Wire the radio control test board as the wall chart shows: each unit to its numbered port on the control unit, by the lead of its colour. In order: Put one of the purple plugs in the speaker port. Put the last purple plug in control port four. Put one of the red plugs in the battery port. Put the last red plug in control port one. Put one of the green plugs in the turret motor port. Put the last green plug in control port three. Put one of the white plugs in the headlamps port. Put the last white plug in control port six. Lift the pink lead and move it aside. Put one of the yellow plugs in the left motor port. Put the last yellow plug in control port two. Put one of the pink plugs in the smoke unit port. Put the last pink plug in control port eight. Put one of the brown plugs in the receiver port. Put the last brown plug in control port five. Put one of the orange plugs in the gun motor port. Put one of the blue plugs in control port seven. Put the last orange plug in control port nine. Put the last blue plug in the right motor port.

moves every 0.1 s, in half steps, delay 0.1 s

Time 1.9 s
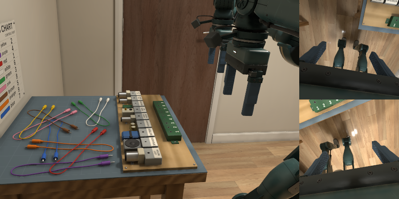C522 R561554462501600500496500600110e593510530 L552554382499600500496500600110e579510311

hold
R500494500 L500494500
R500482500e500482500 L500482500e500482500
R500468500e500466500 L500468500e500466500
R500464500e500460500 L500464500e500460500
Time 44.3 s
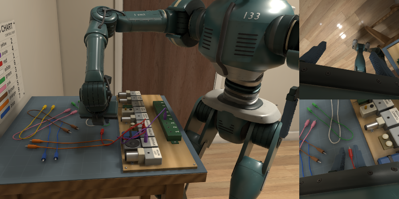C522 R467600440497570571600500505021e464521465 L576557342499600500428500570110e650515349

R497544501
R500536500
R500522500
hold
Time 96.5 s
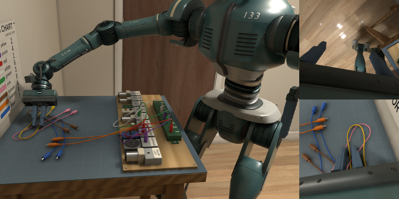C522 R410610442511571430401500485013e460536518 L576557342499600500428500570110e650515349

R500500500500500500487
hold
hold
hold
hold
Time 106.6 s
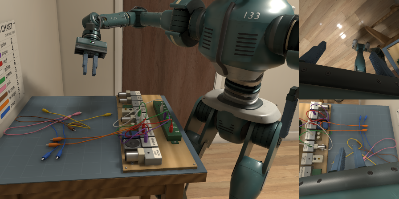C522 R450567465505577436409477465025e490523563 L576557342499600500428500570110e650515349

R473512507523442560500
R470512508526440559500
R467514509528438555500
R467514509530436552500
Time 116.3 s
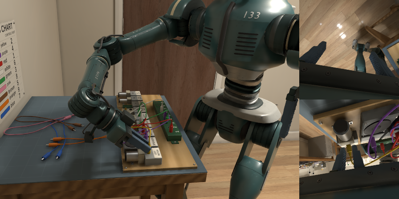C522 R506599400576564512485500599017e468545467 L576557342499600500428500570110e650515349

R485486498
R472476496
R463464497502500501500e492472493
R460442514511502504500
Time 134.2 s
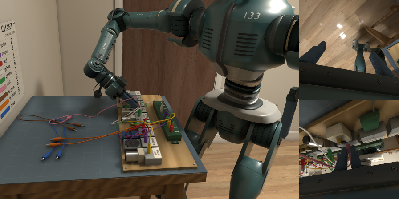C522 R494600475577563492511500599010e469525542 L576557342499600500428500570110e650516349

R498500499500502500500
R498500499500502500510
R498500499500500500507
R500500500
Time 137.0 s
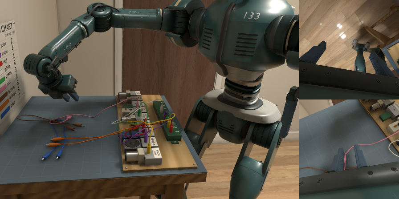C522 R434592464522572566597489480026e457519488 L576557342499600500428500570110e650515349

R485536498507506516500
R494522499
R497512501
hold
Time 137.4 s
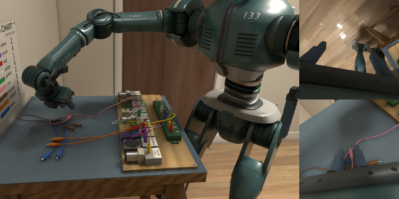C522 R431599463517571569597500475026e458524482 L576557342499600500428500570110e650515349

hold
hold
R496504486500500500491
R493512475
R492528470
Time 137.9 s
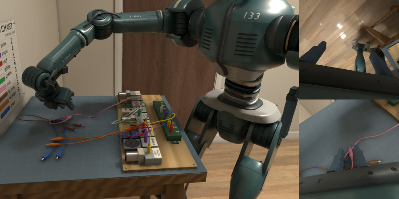C522 R431599462517571568597500476023e459525480 L576557342499600500428500570110e650515349

R490540473
R494540483
R497530494
R501516505
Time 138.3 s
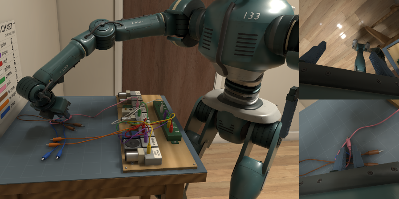C522 R429606457518571569597500475017e462532471 L576557342499600500428500570110e650515349

R505508515
R504504521
R505504524
R506504522
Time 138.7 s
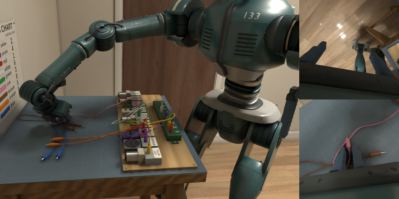C522 R430609459517571569597500476017e461533474 L576557342499600500428500570110e650515349

R505504519
hold
R501502503
hold
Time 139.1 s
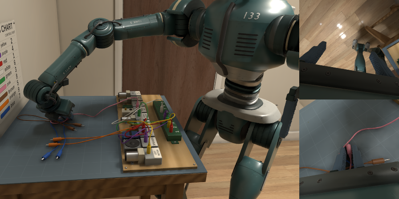C522 R431609463517571569597500476017e460531478 L576557342499600500428500570110e650515349

hold
R500500500500500500483
hold
hold
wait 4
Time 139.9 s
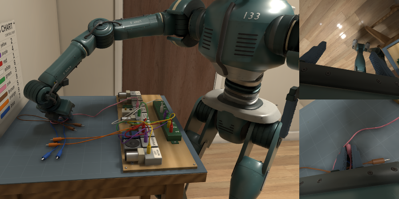C522 R431610463517571569597500476011e460531478 L576557342499600500428500570110e650515349

hold
R500498500
R500490500
R502478501e495478504
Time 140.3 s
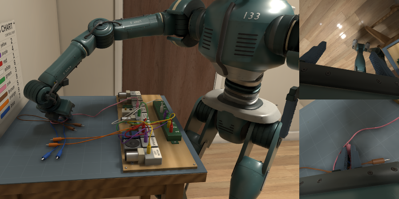C522 R431610463517571569597500476010e460531478 L576557342499600500428500570110e650515349

R511458502499498497500
R523440504498494492500
R543432509492478474500
R559432513487460455500
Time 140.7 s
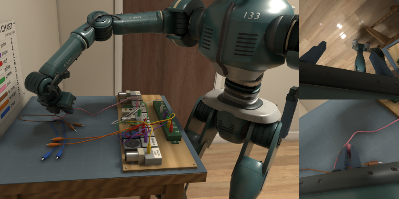C522 R433601463517571568598498478010e458524482 L576557342499600500428500570110e650515349

R568442514482450443500
R570452515480448438500
R570464515480446438500
R570470515478446439500
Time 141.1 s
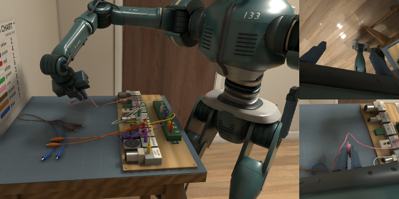C522 R447589467521572566591461513010e456516495 L576557342499600500428500570110e650515349

R570476515478446439500
R570480515475444439500
R571484513473444438500e503496532
R570488515474444441500e503500527
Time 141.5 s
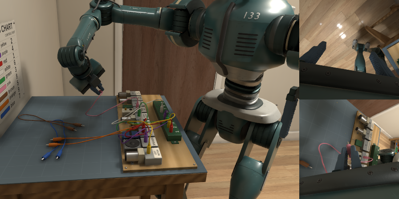C522 R461583470527572564553434552010e457515504 L576557342499600500428500570110e650515349

R571490513472446440500
R573494514471446442500
R572498516470446444500
R573502517470446444500
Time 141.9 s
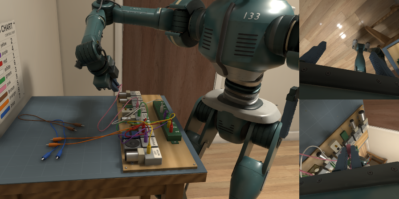C522 R476581473533572561497436577010e457516511 L576557342499600500428500570110e650515349

R574506515468446444500
R577512515466446443500
R579518516467446446500e501514510
R579526516466450450500
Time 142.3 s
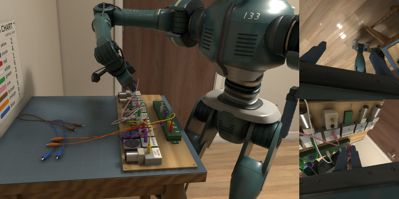C522 R492582476538571559444467576010e458520515 L576557342499600500428500570110e650515349

R573536514475464463500
R565542512485480478500
R544538507493490492500
R525530505
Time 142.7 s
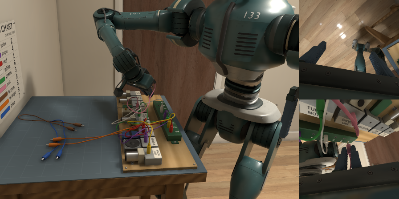C522 R508590479542571557420499560010e458525514 L576557342499600500428500570110e650515349

R512520503
R506512501
R504506500
hold
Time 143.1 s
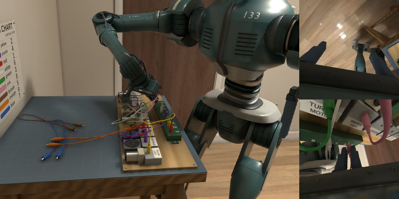C522 R512594480542571557419500559010e458527512 L576557342499600500428500570110e650515349

hold
hold
R503500506
R508502514
R514502520501500498500
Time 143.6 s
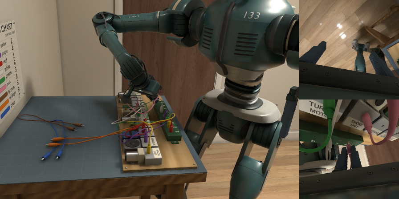C522 R513595481542571557419500559010e458528513 L576557342499600500428500570110e650515349

R516504521
R514506520
R510508515
R505510507
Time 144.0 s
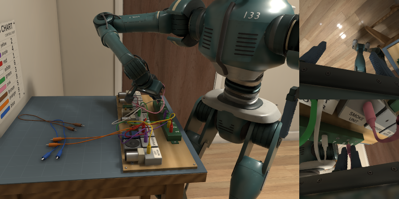C522 R515595485542570557419500559010e458528515 L576557342499600500428500570110e650515349

R502510501
R500512500
R500516500
R500520500
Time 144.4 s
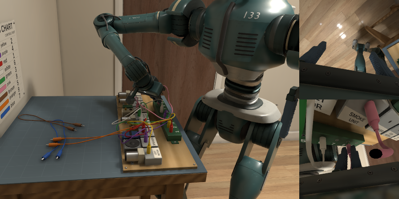C522 R516597486542570557419500559010e459529515 L576557342499600500428500570110e650515349

R500522500e500506493
R500520500e499500495
R500510500
R500504500
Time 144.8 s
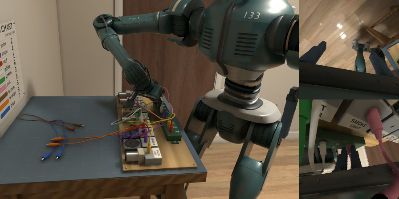C522 R516600486543569558419500559010e458530514 L576557342499600500428500570110e650515349

R500500500
R500498500
hold
hold
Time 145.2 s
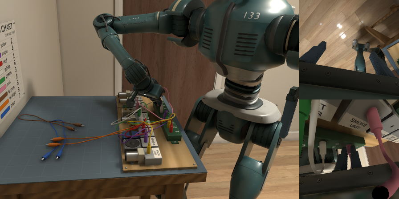C522 R516600486542570557419500559010e458530514 L576557342499600500428500570110e650515349

R500498500500500500510
R500498500500500500507
hold
hold
hold
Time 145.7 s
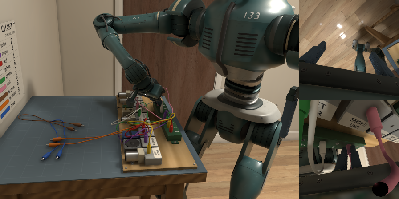C522 R516600486542571557419500559014e458529515 L576557342499600500428500570110e650515349

hold
R498498496
R493490492
R487478483
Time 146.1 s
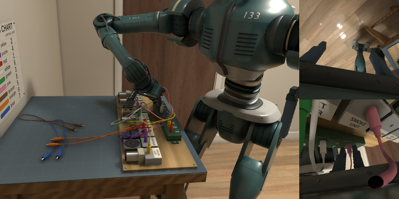C522 R516599485542570557419500559017e458529515 L576557342499600500428500570110e650515349

R481466473
R472450468502508504500
R461432468507520511500
R453434470512538523509
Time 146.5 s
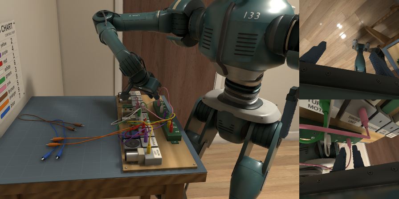C522 R511590480543571556422498562017e458526514 L576557342499600500428500570110e650515349

R448450470519558534500
R445470471525574540500e505472524
R447482472527578541500
R447488472529580538500
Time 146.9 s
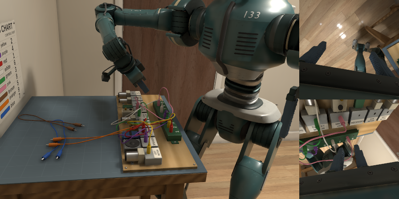C522 R500581473547575547460471587026e459520519 L576557342499600500428500570110e650515349

R447492472528580535500
R446496473529582533500
R446498473531582530500
R449500473532582525500e502490504
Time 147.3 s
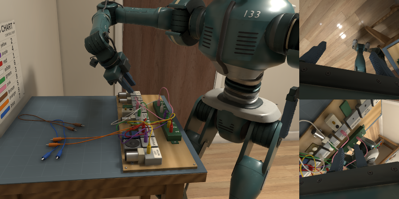C522 R488579467552579534523449583026e460517522 L576557342499600500428500570110e650514349

R449504473533584523500e501488498
R446506473534584522500
R448506474534584517500
R448508474534586513500
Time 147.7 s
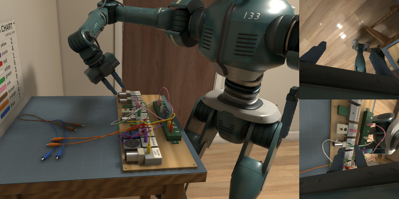C522 R477580461555581520571442539026e460516523 L576557342499600500428500570110e650515349

R448510474535586511500
R448512474537584508500e497494489
R449514473536584505500e496494486
R450514475536584502500e496494486
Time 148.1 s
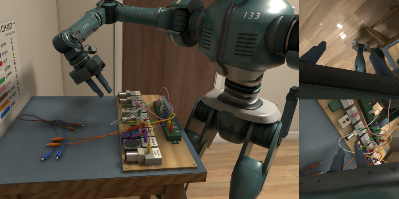C522 R466582456557582506580446474026e460515521 L576557342499600500428500570110e650515349

R450516475536586498500e496500486
R448516474537586496500
R450520475537584492500
R451522476537584489500
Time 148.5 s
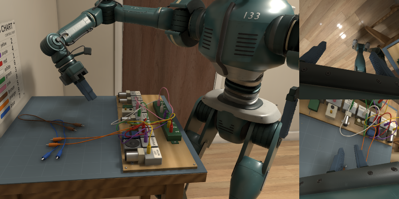C522 R455585451558581492545460420026e459515518 L576557342499600500428500570110e650515349

R451524476537584484500
R453526477536582482500
R455530478537580480500
R460534481532568481500
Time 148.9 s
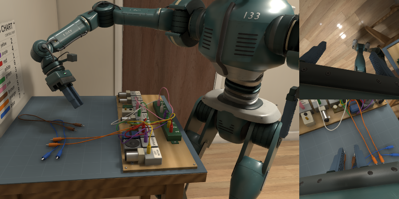C522 R445591446558578478485484403026e457518513 L576557342499600500428500570110e650515349

R467536485522548485500
R478532490512528491500e497514473
R490524494504512498500
R495512497
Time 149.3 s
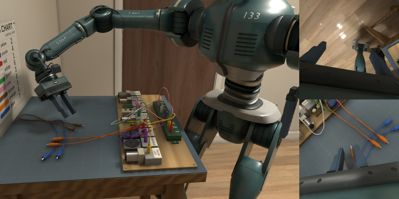C522 R439598443557577471454500411026e457522506 L576557342499600500428500570110e650515349

hold
R500502500
hold
hold
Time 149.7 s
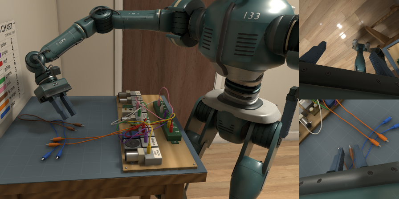C522 R439599443557577470454500411026e456522505 L576557342499600500428500570110e650515349

R500516500500500500495
R500534500
R498546499
R498546499
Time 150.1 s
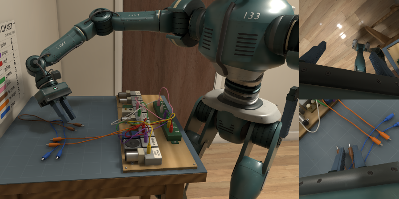C522 R439604443557577470454500411021e456524504 L576557342499600500428500570110e650515349

R500536500500498500500
R500522500
R500510500500500500500
R500502500500500500479
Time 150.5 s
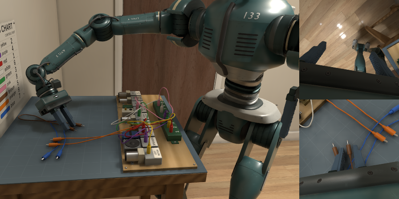C522 R438610443557577471455500411021e457529501 L576557342499600500428500570110e650515349

hold
hold
hold
hold
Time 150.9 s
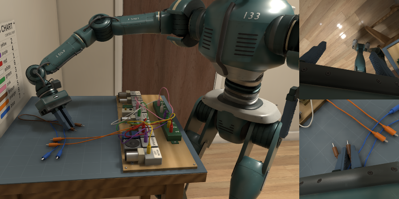C522 R438610443557577471455500411010e457529500 L576557342499600500428500570110e650515349

R500492500
R502478501
R508456507497496501500
R514436515494486503500
